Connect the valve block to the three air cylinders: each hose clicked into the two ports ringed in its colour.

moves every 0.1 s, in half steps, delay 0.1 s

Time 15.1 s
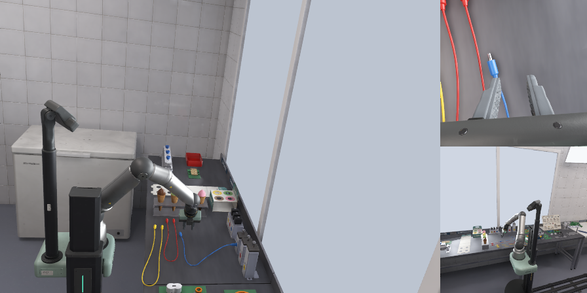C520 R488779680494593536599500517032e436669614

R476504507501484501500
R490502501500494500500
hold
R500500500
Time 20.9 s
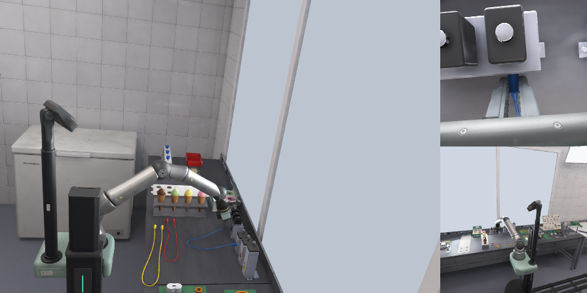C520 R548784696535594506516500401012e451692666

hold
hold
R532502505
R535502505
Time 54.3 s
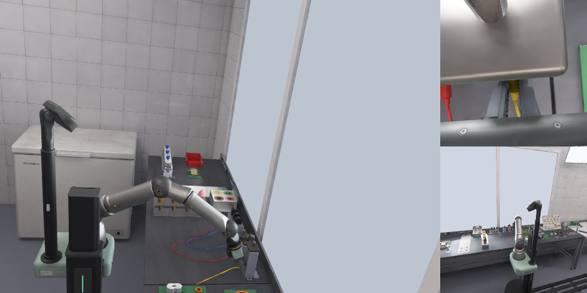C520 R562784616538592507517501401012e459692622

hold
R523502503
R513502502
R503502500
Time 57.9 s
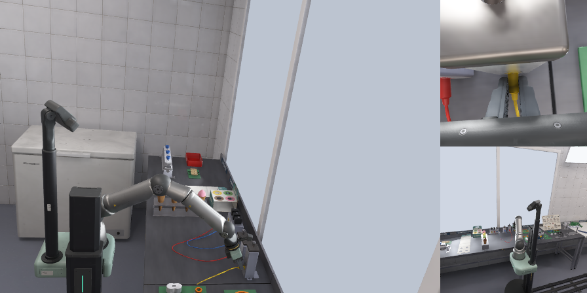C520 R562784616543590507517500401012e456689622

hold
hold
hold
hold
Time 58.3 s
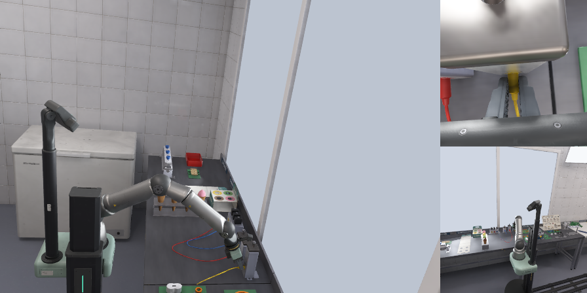C520 R562784616543590507517500401012e456689622

R500500500500500500500
hold
hold
hold
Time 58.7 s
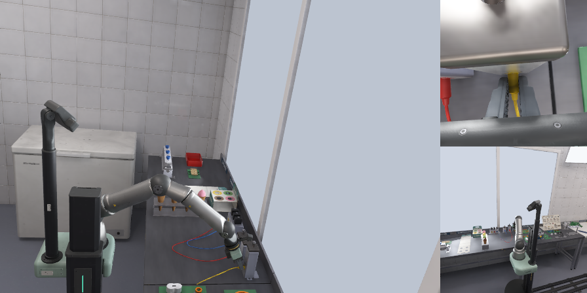C520 R562784616543590507517500401012e457689622

R500500500500500500520
hold
hold
hold
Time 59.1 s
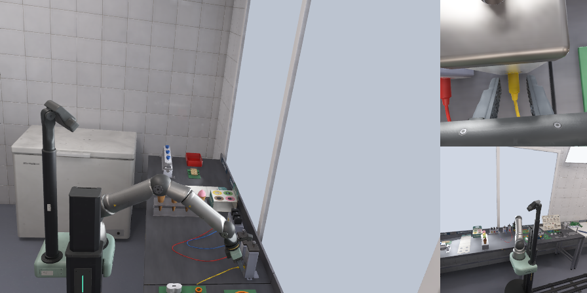C520 R562784616543590507517500401032e457690622

R496494498
R489482497
R476466501500496500500
R453448512500484500500
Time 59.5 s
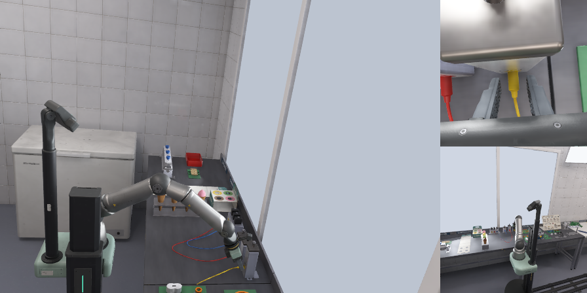C520 R561782616543590507517500401032e455688622

R431444527499474501500
R411468549500466503500
R399496568500460503500
R396506574500460503500
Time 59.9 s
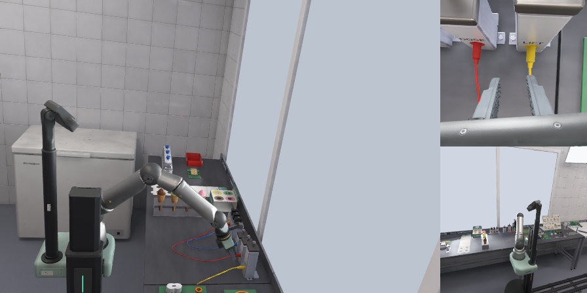C520 R544773624540590516537500407032e441672619

R395508575500460503500
R395510575500460503500
R394508574500460503500
R395508573499460501500
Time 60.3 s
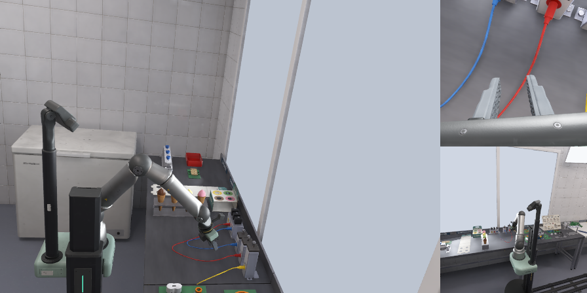C520 R521774641533591526563500423032e430664617

R394510574499460501500
R394510574500462503500
R395508573500462503500
R397508571499460501500
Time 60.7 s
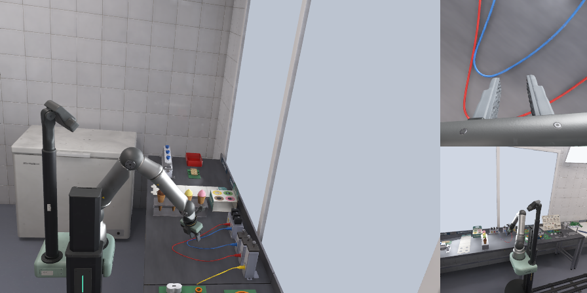C520 R500776655524591533581500442032e423660618

R395508573499460501500
R394508571499460501500
R395508570499460501500
R397508571499462501500
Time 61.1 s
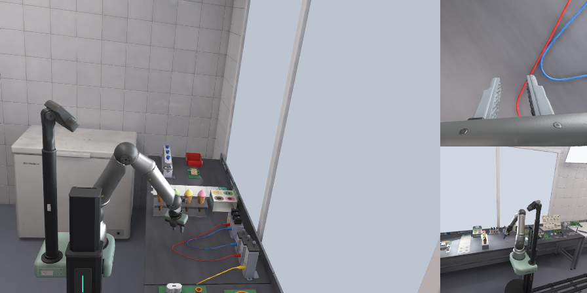C520 R477778671513592538595499469032e416656621

R398508570499462501500
R404508564499464501500
R420506552499470501500
R444504537499480501500
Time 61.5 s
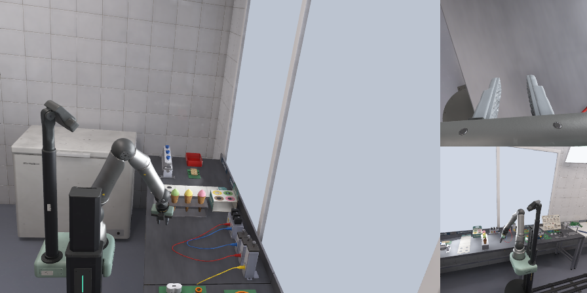C520 R454780687502592538600499497032e412654626

R470502521501488501500
R488502508
R497500500
hold
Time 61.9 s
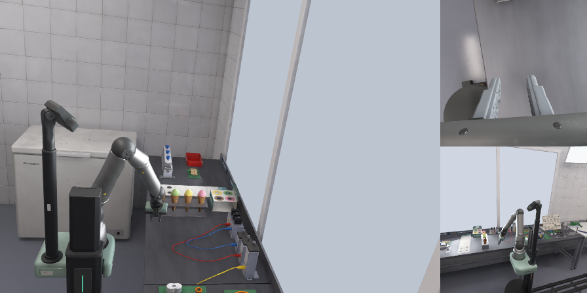C520 R446780692497592538600500508032e412654628

hold
hold
hold
hold
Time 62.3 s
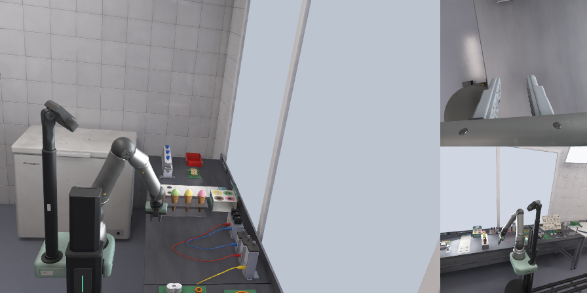C520 R446780692497592538600500508032e412654628

hold
hold
hold
hold
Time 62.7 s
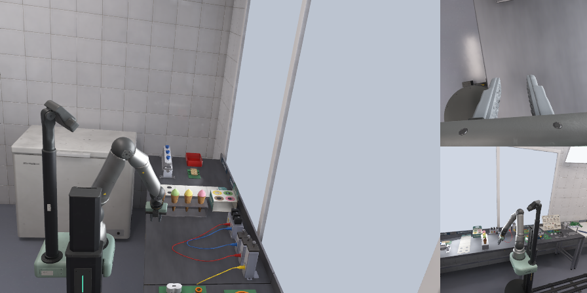C520 R446780692497592538600500508032e412654628

hold
hold
hold
hold
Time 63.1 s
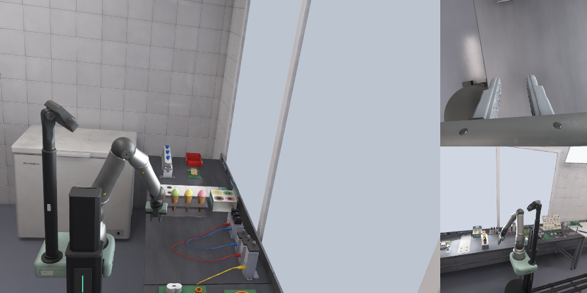C520 R446780692497592538600500508032e412654628

hold
hold
hold
hold
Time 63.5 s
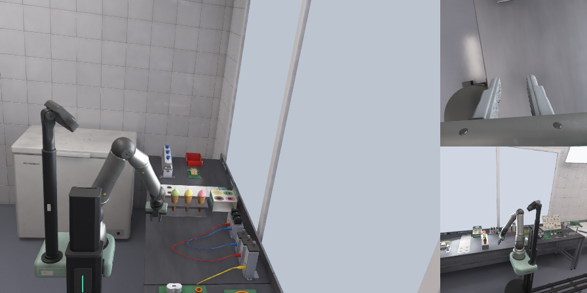C520 R446780692497592538600500508032e412654628

hold
hold
hold
hold
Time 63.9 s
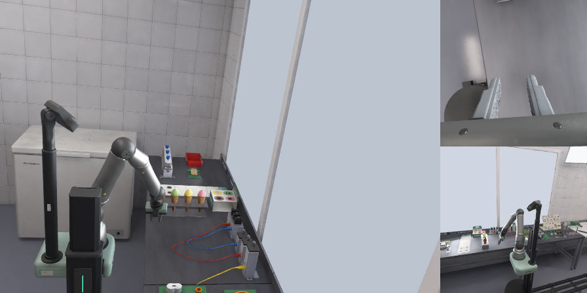C520 R446780692497592538600500508032e412654628

hold
hold
hold
hold
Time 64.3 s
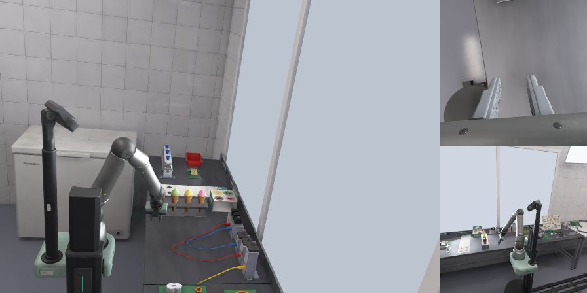C520 R446780692497592538600500508032e412654628

hold
hold
hold
hold
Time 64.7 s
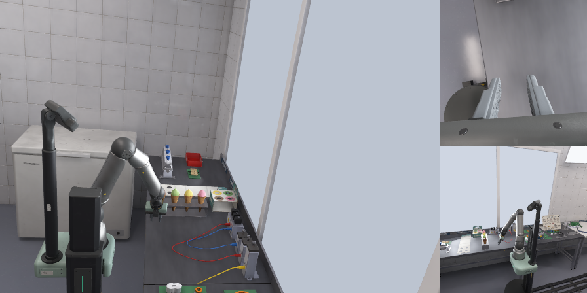C520 R446780692497592538600500508032e412654628

hold
hold
hold
hold
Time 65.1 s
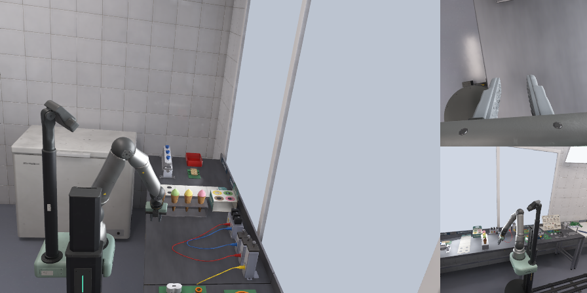C520 R446780692497592538600500508032e412654628

hold
hold
hold
hold
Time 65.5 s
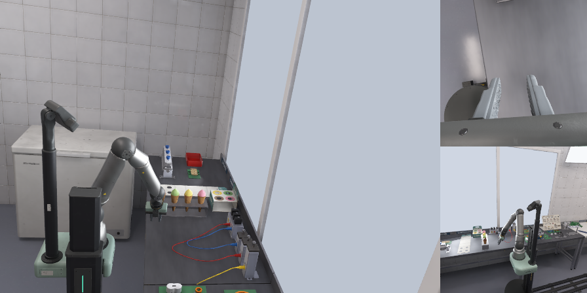C520 R446780692497592538600500508032e412654628

hold
hold
hold
hold
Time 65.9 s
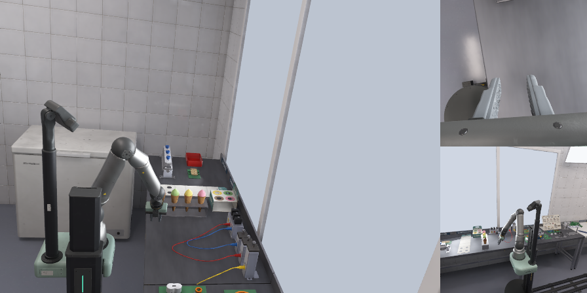C520 R446780692497592538600500508032e412654628

hold
hold
hold
hold
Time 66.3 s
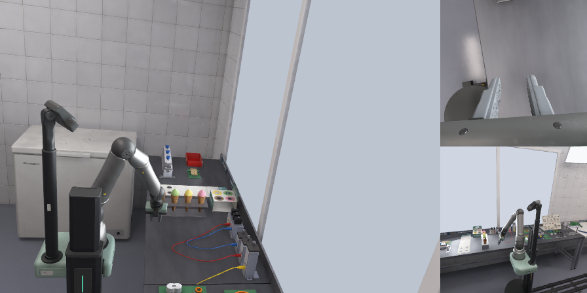C520 R446780692497592538600500508032e412654628

hold
hold
hold
hold
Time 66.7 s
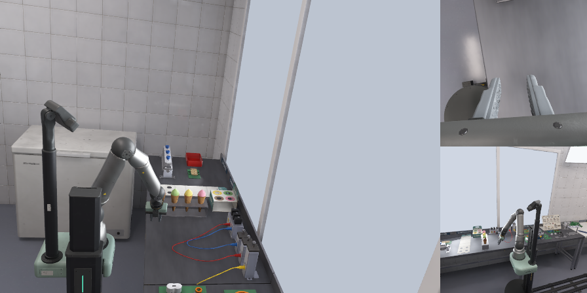C520 R446780692497592538600500508032e412654628

hold
hold
hold
hold
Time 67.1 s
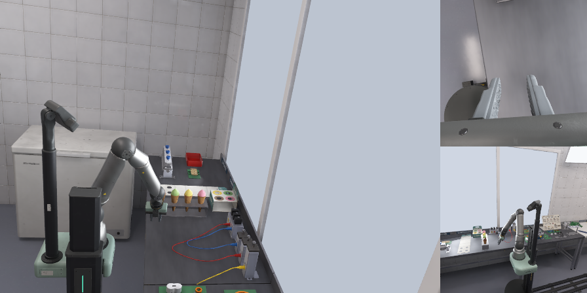C520 R446780692497592538600500508032e412654628

hold
hold
hold
hold
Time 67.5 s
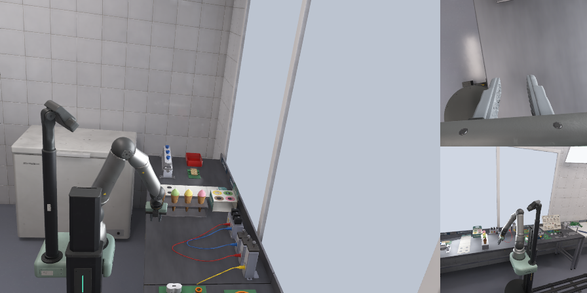C520 R446780692497592538600500508032e412654628

hold
hold
hold
hold
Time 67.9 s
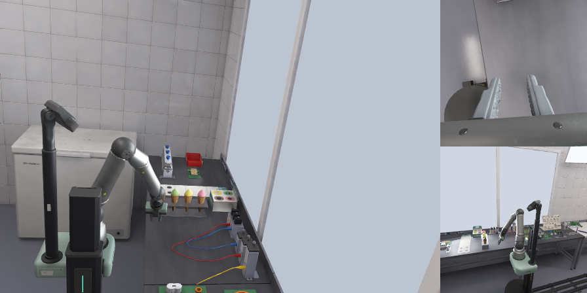C520 R446780692497592538600500508032e412654628

hold
hold
hold
hold
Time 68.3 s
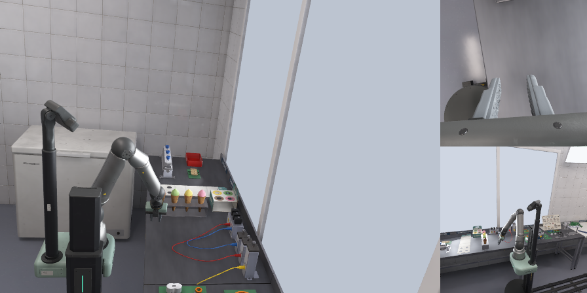C520 R446780692497592538600500508032e412654628

hold
hold
hold
hold
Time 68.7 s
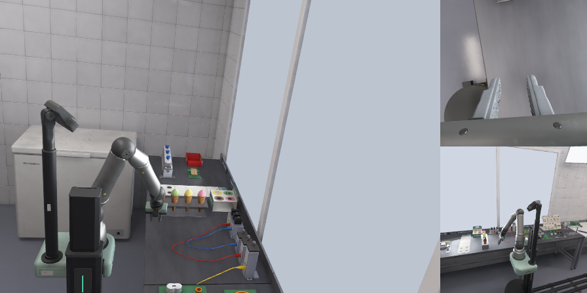C520 R446780692497592538600500508032e412654628

hold
hold
hold
hold
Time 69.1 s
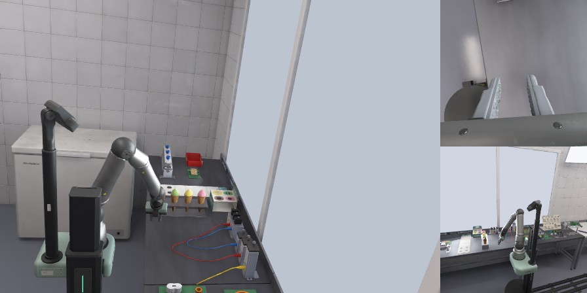C520 R446780692497592538600500508032e412654628

hold
hold
hold
hold
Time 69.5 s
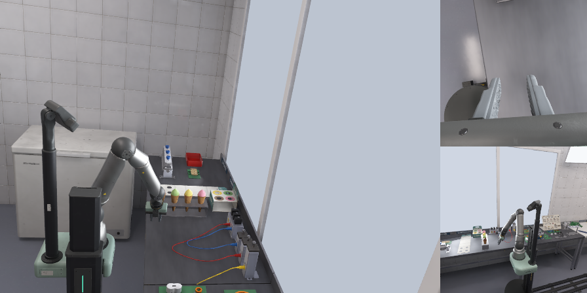C520 R446780692497592538600500508032e412654628

hold
hold
hold
hold
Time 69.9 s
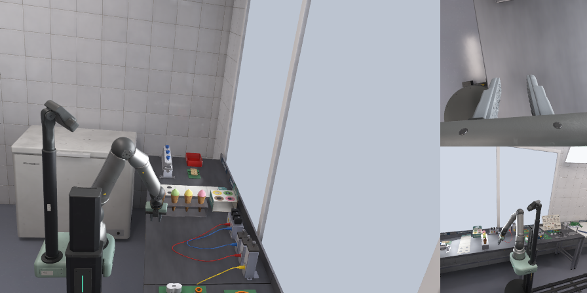C520 R446780692497592538600500508032e412654628

hold
hold
hold
hold
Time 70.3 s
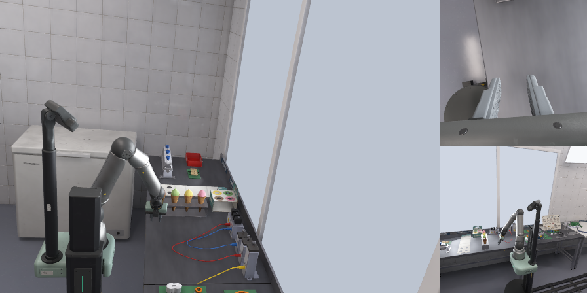C520 R446780692497592538600500508032e412654628

hold
hold
hold
hold
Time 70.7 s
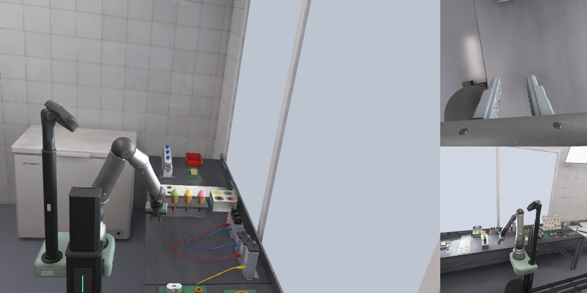C520 R446780692497592538600500508032e412654628

hold
hold
hold
R500498500
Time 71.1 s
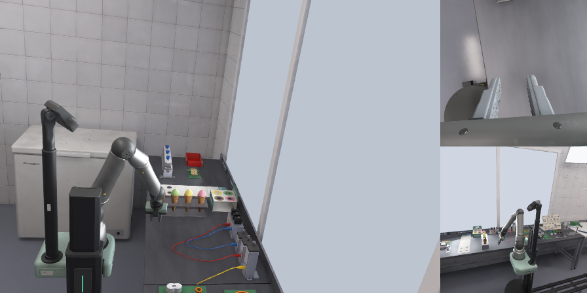C520 R446780692497592538600500508032e412654628

R500486500
R501468501
R500442500
R500426500
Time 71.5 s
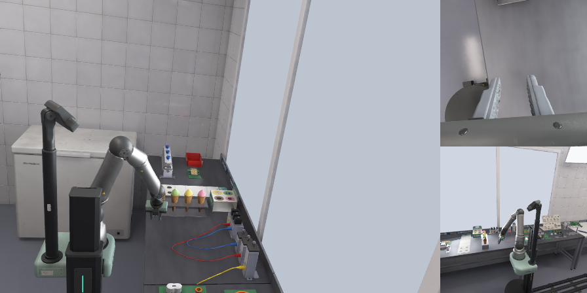C520 R446775692497592538600500508032e403651629

R499436501
R499458501
R500480500
R500494500
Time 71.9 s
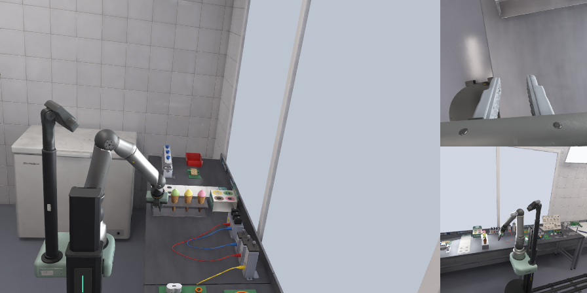C520 R446763692497592538600500508032e391648633

hold
hold
hold
hold
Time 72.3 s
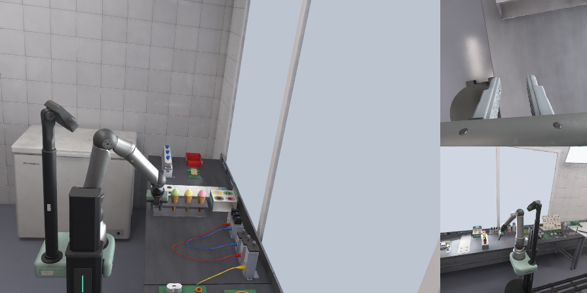C520 R446763692497592538600500508032e391648633

hold
hold
hold
hold
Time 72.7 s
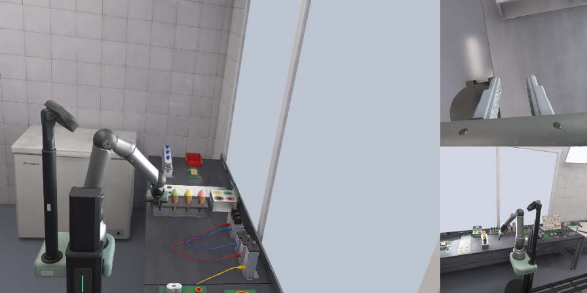C520 R446763692497592538600500508032e391648633

hold
hold
hold
hold
